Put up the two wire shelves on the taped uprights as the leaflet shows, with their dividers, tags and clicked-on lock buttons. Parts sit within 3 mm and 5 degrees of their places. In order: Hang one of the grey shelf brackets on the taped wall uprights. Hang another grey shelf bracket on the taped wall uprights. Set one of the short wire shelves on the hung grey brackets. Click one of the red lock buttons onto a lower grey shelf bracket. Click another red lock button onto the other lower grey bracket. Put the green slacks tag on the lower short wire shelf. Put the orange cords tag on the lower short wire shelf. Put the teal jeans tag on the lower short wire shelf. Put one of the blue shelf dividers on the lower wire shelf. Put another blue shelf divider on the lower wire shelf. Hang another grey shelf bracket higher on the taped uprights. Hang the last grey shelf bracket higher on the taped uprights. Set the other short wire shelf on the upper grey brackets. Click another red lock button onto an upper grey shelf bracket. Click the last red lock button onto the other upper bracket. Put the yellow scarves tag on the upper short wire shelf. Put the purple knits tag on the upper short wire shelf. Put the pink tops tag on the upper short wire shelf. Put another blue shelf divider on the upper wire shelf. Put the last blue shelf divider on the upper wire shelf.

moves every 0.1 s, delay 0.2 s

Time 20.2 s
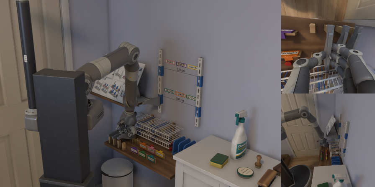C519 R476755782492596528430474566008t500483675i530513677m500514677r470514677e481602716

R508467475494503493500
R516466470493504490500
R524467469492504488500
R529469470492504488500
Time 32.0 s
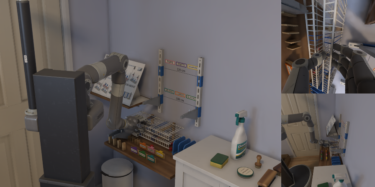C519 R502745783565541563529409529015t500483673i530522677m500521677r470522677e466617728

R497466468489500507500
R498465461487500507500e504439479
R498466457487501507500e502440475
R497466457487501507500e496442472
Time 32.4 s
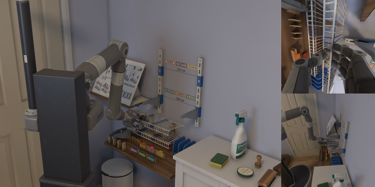C519 R500732772561555557538417541015t500483673i530522677m500521677r470522677e467592721

R497466457487501507500
R496463460488502508500
R495460464490502508500
R493457470492502508500
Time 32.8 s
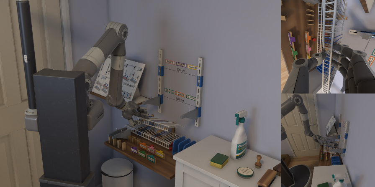C519 R498718753554572544547431555015t500483673i530522677m500521677r470522677e464567708

R491454477495502508500
R490451483498501507500
R491450487500500506500
R497455494502500503500
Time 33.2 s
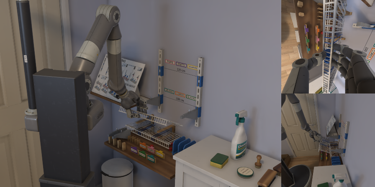C519 R494699741544583535557444560015t500483673i530522677m500521677r470522677e452545688

R504462501504501499500
R514475510507501495500
R523485518509502491500
R529497519511501489500e526512513
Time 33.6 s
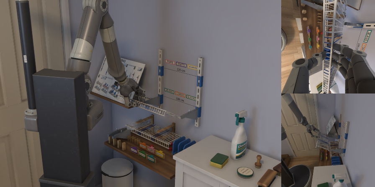C519 R495681740543581539558441556015t500483673i530522677m500521677r470522677e444536675

R529506517512500487500e536520521
R526513511512500487500
R523516507512499488500
R521519505511498489500
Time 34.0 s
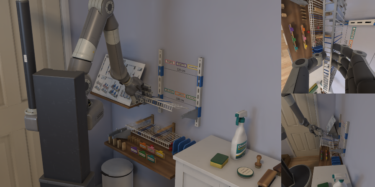C519 R507681747555567549549426546015t500483673i530522677m500521677r470522677e457544683

R521521505510497490500
R520519508508498492500
R519515512506499494500
R516509514505500496500
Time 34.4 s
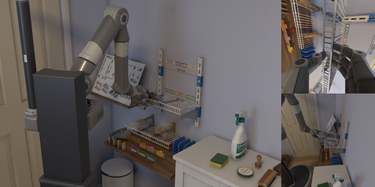C519 R516690749562550560536414535015t500483673i530522677m500521677r470522677e473559693

R512506512503500497500
R507502507
hold
R499499499501500499500
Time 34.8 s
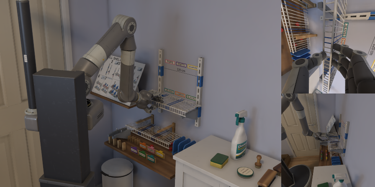C519 R523694755565544563531410530015t500483673i530522677m500521677r470522677e478566696

R499499499
hold
R500500500
R500504501501500499500
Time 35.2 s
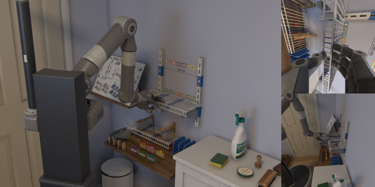C519 R523694755565543563531410530015t500483673i530522677m500521677r470522677e478566696

R500509502501500498500
R501512502
R500513501501501499500
R500512500
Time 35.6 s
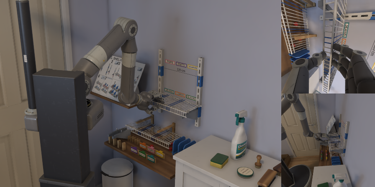C519 R524698756565542563530409529015t500483673i530522677m500521677r470522677e480571699

R499511500
R500508500
R500506499
R500504499
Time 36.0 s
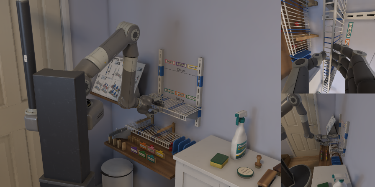C519 R524702756566541563530409529015t500483673i530522677m500521677r470522677e482576701

hold
hold
R499500500500500500500t500528484i500483494m500485494r500484494
Rt500513493i500492497m500494497r500493497
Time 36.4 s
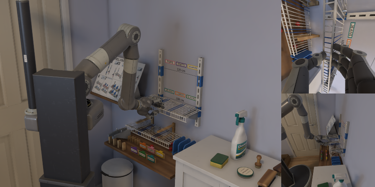C519 R524704756566541563530409529016t500483672i530522677m500522677r470522677e483577701

Rt500493501i500504500m500505500r500505500
Rt500484503i500509501m500510501r500509501
Rt500481504i500510502m500510502r500510502
Ri500507501
Rt500494501m500502500r500502500
Rt500499500i500501500
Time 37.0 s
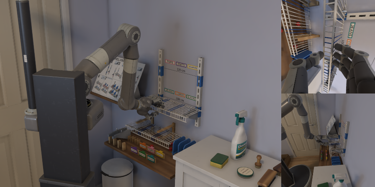C519 R524704756566541563530409529042t500467676i530531678m500532678r470532678e483577701

hold
Ri500499500
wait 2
R496497495
R490493490e501493494
R486492486
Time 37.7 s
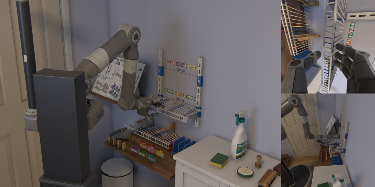C519 R523703755566541563530409529043t500466676i530531678m500531678r470531678e483577701

R483494486
R479505493499500501500
R475518501498500501500
R474531510498501501500
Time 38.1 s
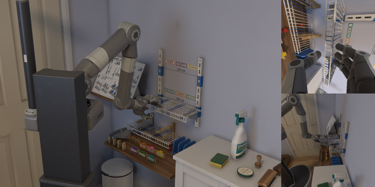C519 R515702750566542563530409529043t500466676i530531678m500531678r470531678e482575700

R477540517498502501500
R479544522
R481545522499501500500
R482545521e493549522
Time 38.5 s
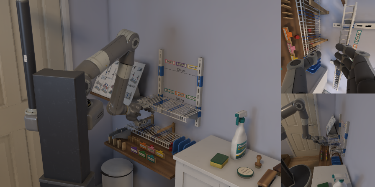C519 R504721758566544560532410531043t500466676i530531678m500531678r470531678e481591712

R482544521501500499500e493550519
R482545521502499499500e492552516
R483546520502498499500
R487544518502498499500
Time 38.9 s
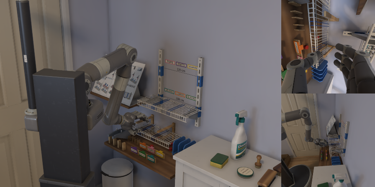C519 R496741768567542561530409529043t500466676i530531678m500531678r470531678e477614721

R492539517502498499500
R499531515
R505523513501499500500
R510514512
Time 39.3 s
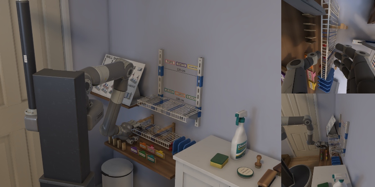C519 R494756775567540563528408528043t500466676i530531678m500531678r470531678e472633725

R510508511
R506503507
R502500502
hold
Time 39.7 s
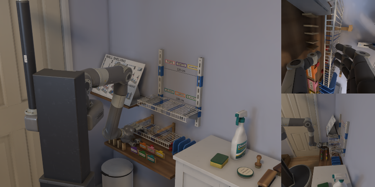C519 R498760779566539564528408527043t500466676i530531678m500531678r470531678e471637725

hold
R503502503
R506504507
R508504509
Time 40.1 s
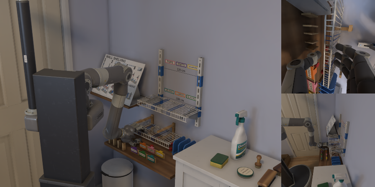C519 R499760780566539564528408527043t500466676i530531678m500531678r470531678e471637725

R509505508
R509505508
R507504507
hold
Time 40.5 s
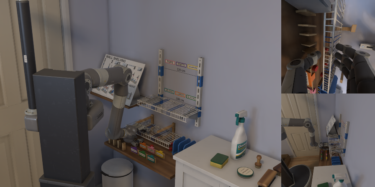C519 R503763784566539564528408527043t500466676i530531678m500531678r470531678e471639725

hold
R500500500
hold
Rt500504500i500496500m500497500r500497500
Rt500505500i500495500m500496500r500496500
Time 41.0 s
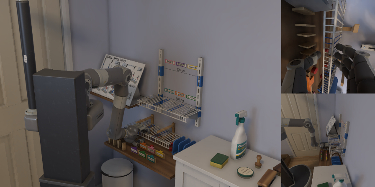C519 R503763784566539564528408527043t500466676i530531678m500531678r470531678e470639725

Ri500495500
Rt500505500i500495500m500496500r500496500
Rt500505500i500500499m500496500r500496500
Rt500499500r500501500
